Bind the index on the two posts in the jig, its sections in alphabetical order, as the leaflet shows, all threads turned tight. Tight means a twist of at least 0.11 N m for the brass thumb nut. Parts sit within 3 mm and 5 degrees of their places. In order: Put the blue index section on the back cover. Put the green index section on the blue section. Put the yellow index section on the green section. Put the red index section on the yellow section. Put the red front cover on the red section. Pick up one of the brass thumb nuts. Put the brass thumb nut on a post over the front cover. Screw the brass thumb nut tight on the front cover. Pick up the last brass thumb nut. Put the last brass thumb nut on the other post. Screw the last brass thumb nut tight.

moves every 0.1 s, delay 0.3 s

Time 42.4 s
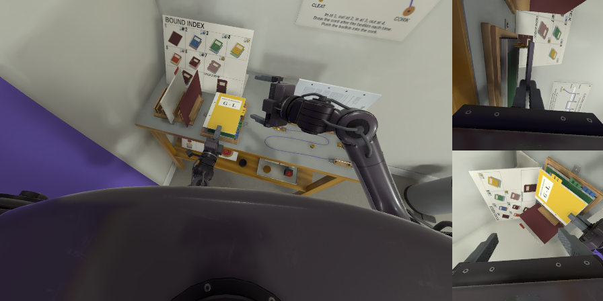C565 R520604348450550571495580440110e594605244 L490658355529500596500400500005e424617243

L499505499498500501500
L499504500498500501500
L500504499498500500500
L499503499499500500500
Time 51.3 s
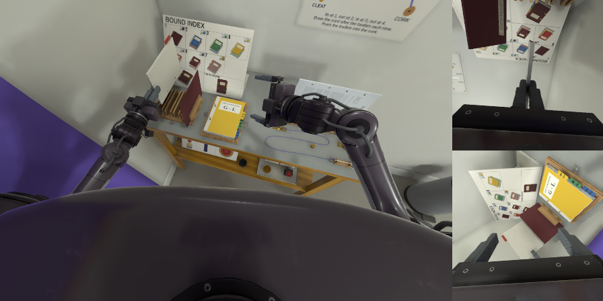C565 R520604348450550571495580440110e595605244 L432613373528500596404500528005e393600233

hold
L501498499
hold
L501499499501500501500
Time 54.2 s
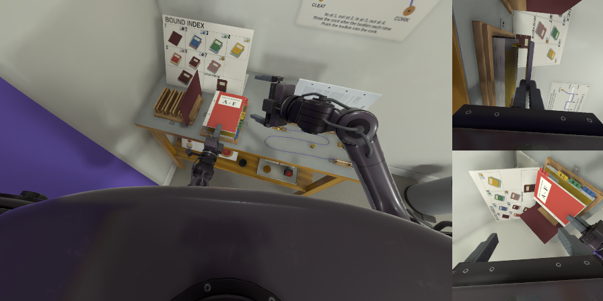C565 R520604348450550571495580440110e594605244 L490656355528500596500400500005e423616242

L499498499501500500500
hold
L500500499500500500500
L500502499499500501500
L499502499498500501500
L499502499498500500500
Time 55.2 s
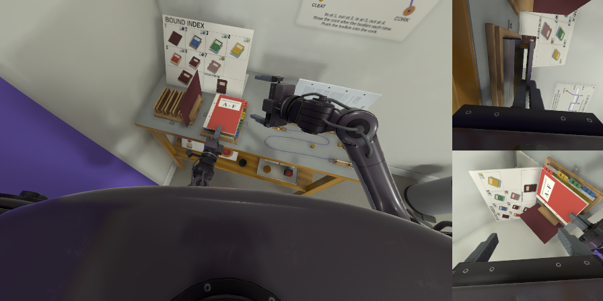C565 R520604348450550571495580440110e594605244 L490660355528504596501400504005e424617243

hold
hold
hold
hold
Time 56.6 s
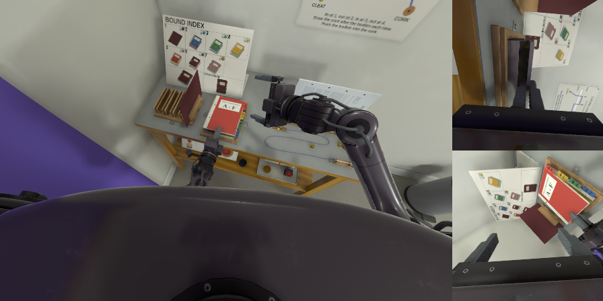C565 R520604348450550571495580440110e594605244 L489661355529507596502400506005e423616243

L498501493
L497499488
L495498484
L494498481
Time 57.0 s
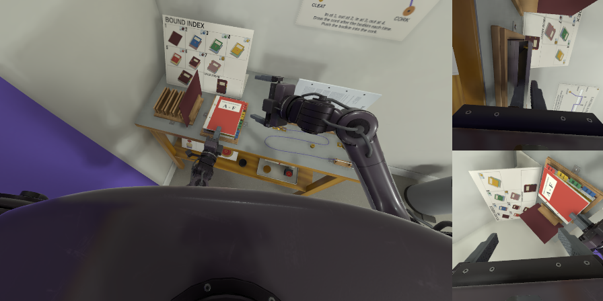C565 R520604348450550571495580440110e594605244 L489661355528507596502400506011e423616243

L494498479
L494498479
L495497482
L496497487
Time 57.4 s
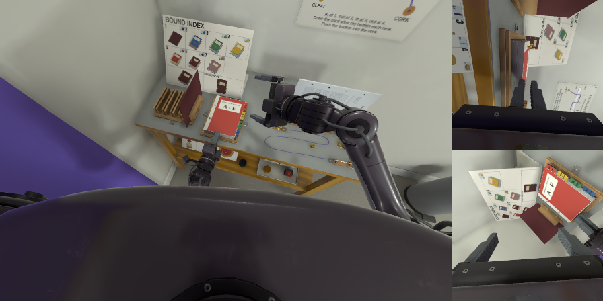C565 R520604348450550571495580440110e594605244 L487660348528507596502400507010e420615238

L498499493
hold
L500499499
hold
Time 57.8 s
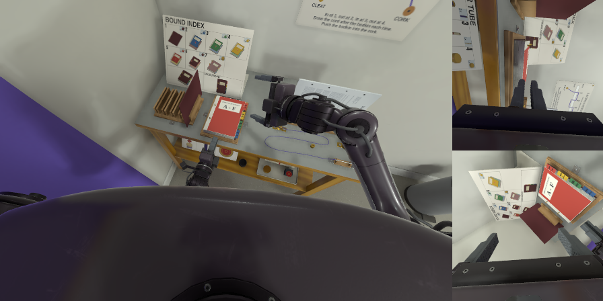C565 R520604349450550571495580440110e594605245 L485660341528507596502400507010e417614233

L499499499500500499520
L495499500499500495500
L490498501497500490500
L484497502496500483500
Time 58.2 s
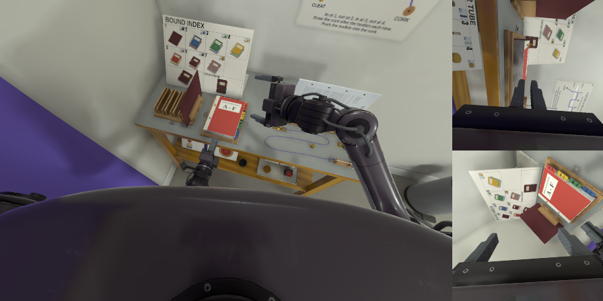C565 R520604349450550571495580440110e594605245 L485660341528507596502400507010e417614233

L479496503495499478500
L475494504493499473500
L472493505492499469500e487493494
L470494505492499468500
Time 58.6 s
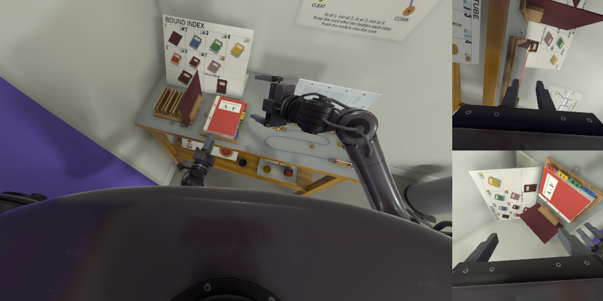C565 R520604349450550571495580440110e594605245 L479659342529506595478403512030e414612231

L471494505492499467500
L471494505492498467500
L471493505492498468500
L470493505492499468500
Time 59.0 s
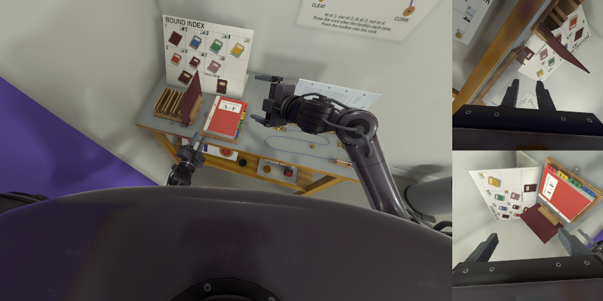C565 R520604349450550571495580440110e594605245 L468656344530504595440423522030e410610229

L471494505493499469500
L474495504493499472500
L478495503494499476500
L484496502496499482500
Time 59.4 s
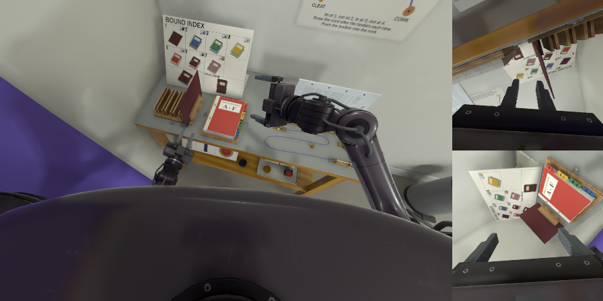C565 R520604349450550571495580440110e594605245 L453654347529501596409469528030e407607224

L490497502497499488500
L495498501499499494500
L499499499500500498500
hold
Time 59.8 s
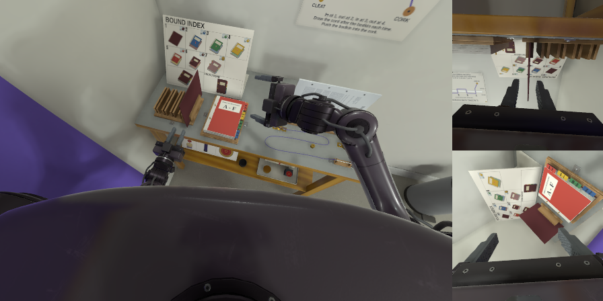C565 R520604349450550571495580440110e594605245 L446652349528500596404498528030e407607222

hold
L502499506
L504499513
L507498521
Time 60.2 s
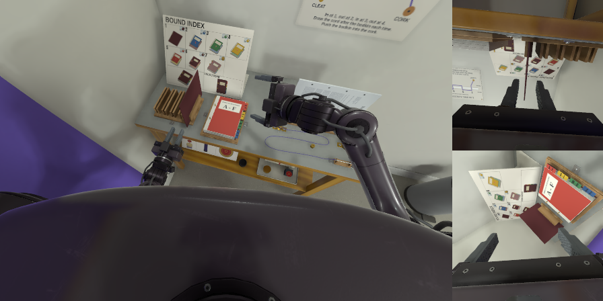C565 R520604349450550571495580440110e594605245 L446652349528499596404500528030e407607222

L510498525
L510499526
L508499524
L506499519
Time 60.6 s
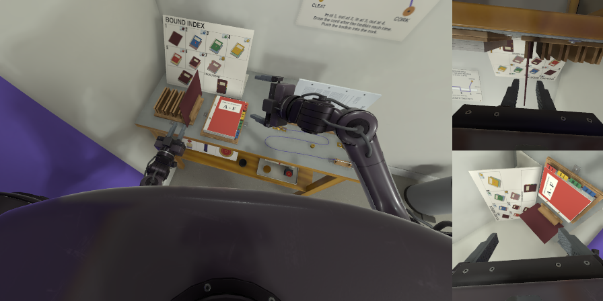C565 R520604349450550571495580440110e594605245 L449652358528499596404500528030e410610228

L504499513
L502499506
hold
L500499499
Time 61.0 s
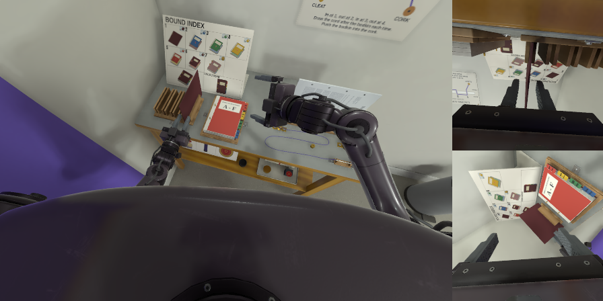C565 R520604348450550571495580440110e594605244 L451652366528499596404500528030e413613235

L500499499500500500470
hold
hold
hold
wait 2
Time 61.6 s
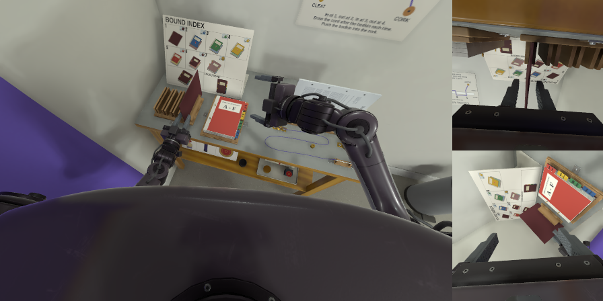C565 R520604348450550571495580440110e594605244 L452652367528499596404500528028e413613236

hold
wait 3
L500492499
L500484499
L500475499
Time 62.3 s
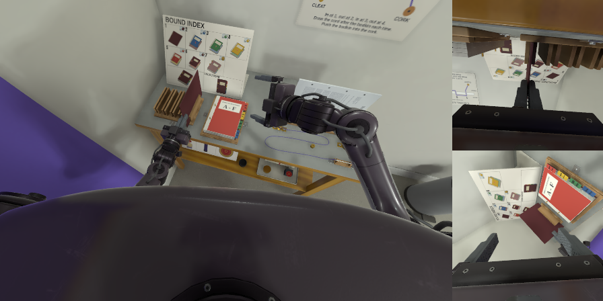C565 R520604348450550571495580440110e594605244 L452651367528499596404500528002e413613236

L500469499
L500466499
L500468499
L500475499e491495499
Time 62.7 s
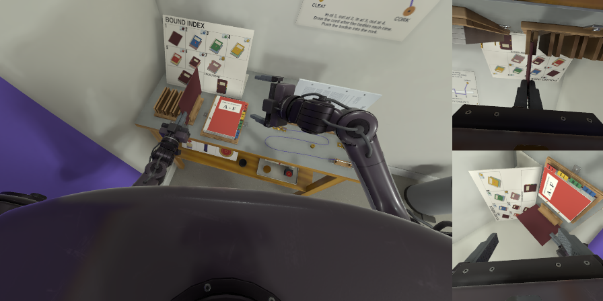C565 R520604348450550571495580440110e594605244 L452644367527500596404500527002e410611233

L500482500
L500490500
hold
hold
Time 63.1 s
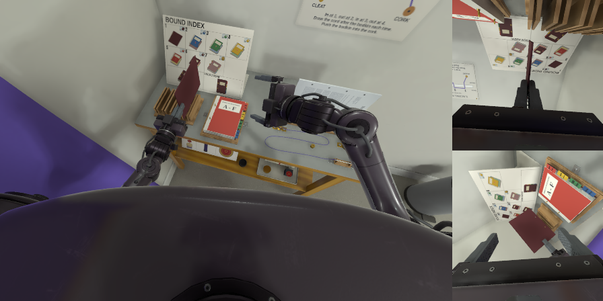C565 R520604348450550571495580440110e594605244 L452632367528500596404500528002e406609232

hold
L503500497502500504500
L508500496503500509500
L512500494504500515500
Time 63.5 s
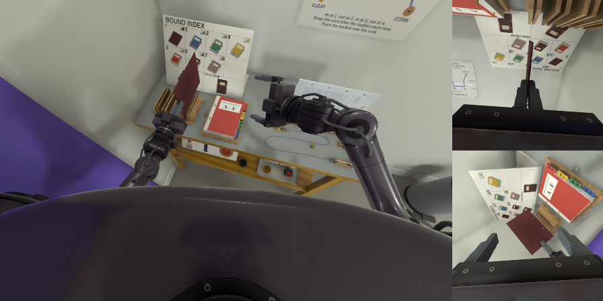C565 R520604348450550571495580440110e594605244 L452630367528500596404500528002e406609232

L516500493506500519500
L520501492507500523500
L522501491508500525500
L522502491508500526500
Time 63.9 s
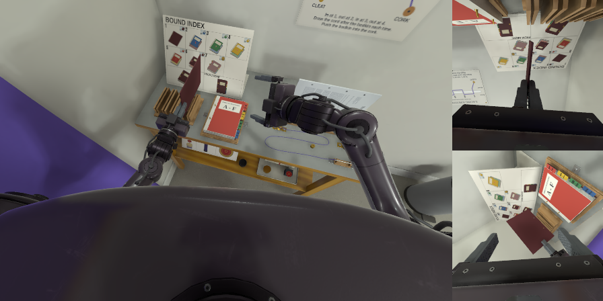C565 R520604348450550571495580440110e594605244 L457631365528500596406478527002e406609232

L522504491508500526500
L523506491508500526500
L523507491508500527500
L523509492508500527500
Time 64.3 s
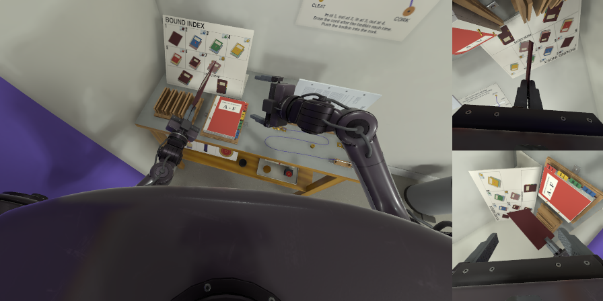C565 R520604348450550571495580440110e594605244 L466633361528499596423441522002e407610234

L522511492508500526500
L522512492507500526500
L523514493507500526500
L523518493508501526500
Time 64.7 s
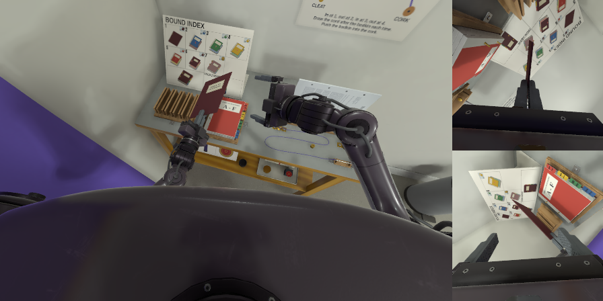C565 R520604348450550571495580440110e594605244 L476637358528499596453413513002e410612237

L521523493507501525500
L514530494505500518500
L508533497503500510500
L504528498
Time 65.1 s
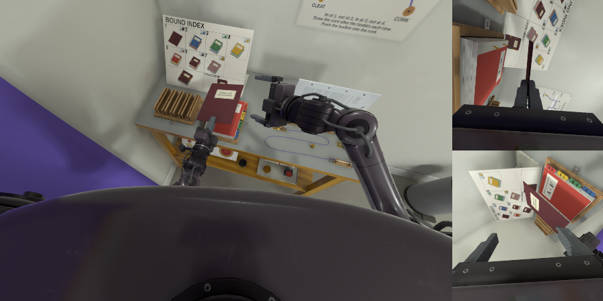C565 R520604348450550571495580440110e594605244 L486645355529500596491400503002e416614241

L501519499500500501500
L499510499
hold
L499499499
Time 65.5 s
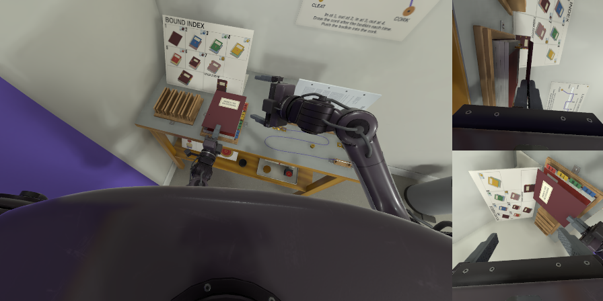C565 R520604348450550571495580440110e594605244 L489657355529500596500400500002e422616243

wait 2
L500500499500500500500
L500501499499500501500
L499502499498500501500
L499502500498500500500
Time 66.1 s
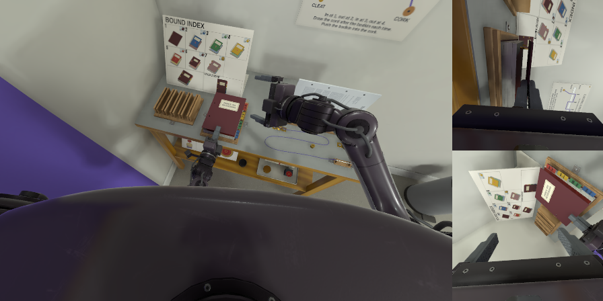C565 R520604348450550571495580440110e594605244 L488658355529501596500400501002e423616243

L499502500498500500500
L500501500
L500500499499500500500
hold
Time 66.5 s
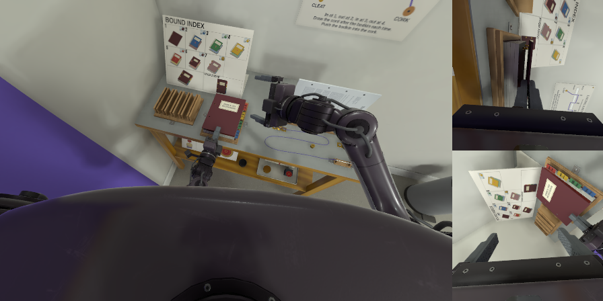C565 R520604348450550571495580440110e594605244 L488660355529504596501400504002e422616244

hold
L499499499500500500510
L499499499500500500507
hold
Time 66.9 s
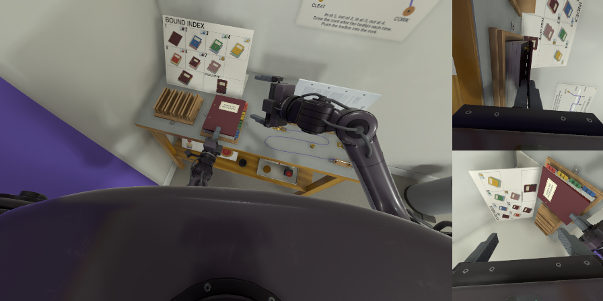C565 R520604348450550571495580440110e594605244 L488660355529506596502400505002e422616243

hold
hold
hold
L499500498
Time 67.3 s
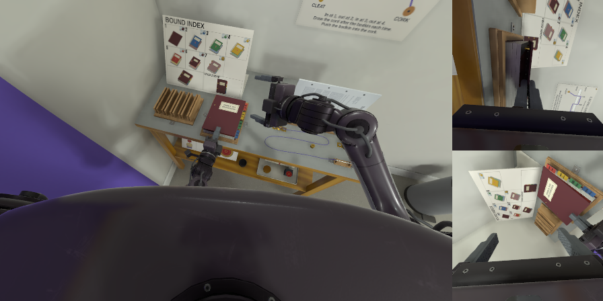C565 R520604348450550571495580440110e594605244 L488660355529506596502400506008e422616243

L498500492
L496500484
L494499478
L492499474
L491498470
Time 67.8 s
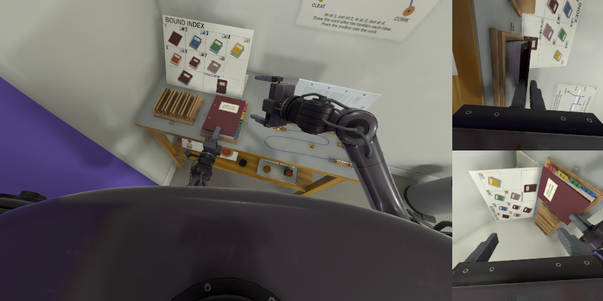C565 R520604348450550571495580440110e594605244 L488660353529506596501400505008e420616241

L490497468501500500532
L492497473
L495498481
L498499491
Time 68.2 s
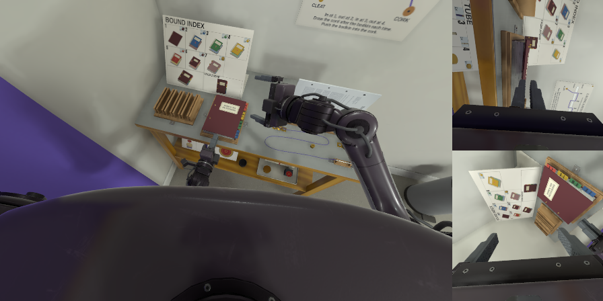C565 R520604348450550571495580440110e594605244 L484659341529506596502400506008e415613233

L499499497
hold
hold
hold
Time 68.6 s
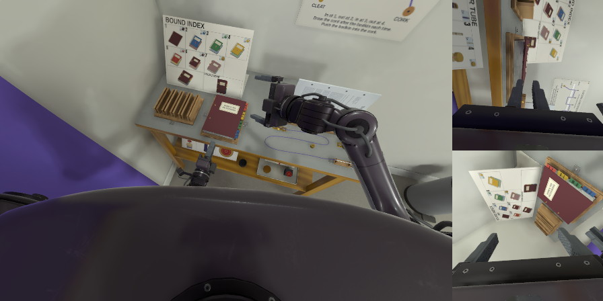C565 R520604349450550571495580440110e594605245 L483659335529505596502400505031e413612231

hold
R507505498498498497460
R516513497497496492460
R526521496495493487460
R534526494493491482500
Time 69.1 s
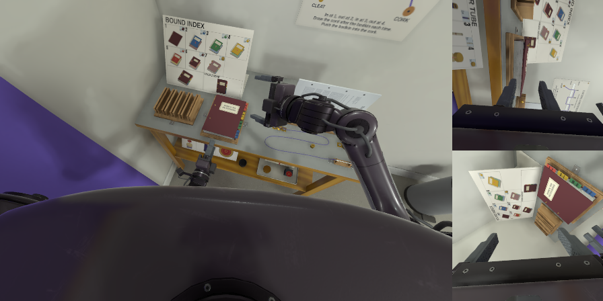C565 R520604348450550570495580440110e595604245 L483659334529505596502400505040e413612230

R541531493491489479500
R545534492490487478460
R546535492489486478460e522471517
R546534492489486478466e524464519
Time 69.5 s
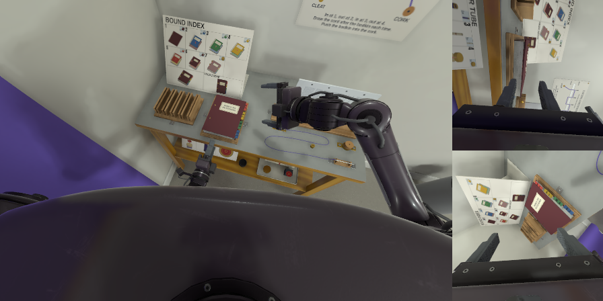C565 R533615347456567560520572434092e603596249 L483659334529505596502400505040e413612230

R547534491489485479500e519464520
R547533491488484481500e513468520
R546533491488483483500e508473520 L499500499
R546532492488483485500e504477519
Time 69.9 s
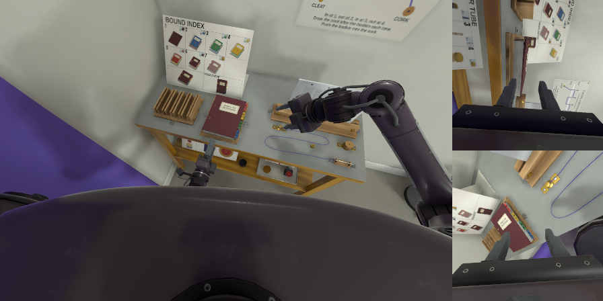C565 R553630343471587539555549432049e613582256 L483659334529505596502400505040e413612230

R546532492489483487500e501481518
R544531492490482489500e500482517
R540528493491484490500e498487516
R536523494493486492500e495494514
